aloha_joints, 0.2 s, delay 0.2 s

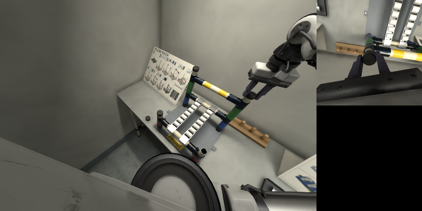R joints 83 107 -71 97 -71 106 -153, 651 -252 315, 0 0 -100, 14 99 0, 33. Torso joints 683. Base. Camera 243 23 620, 61 19 -77, 29 -96 0
[1.443, 1.860, -1.240, 1.684, -1.235, 1.848, -2.664, 0.30, 0.683, 0.000, 0.000, 0.000]

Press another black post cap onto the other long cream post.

[1.443, 1.859, -1.241, 1.685, -1.235, 1.847, -2.664, 0.49, 0.683, 0.000, 0.000, 0.000]
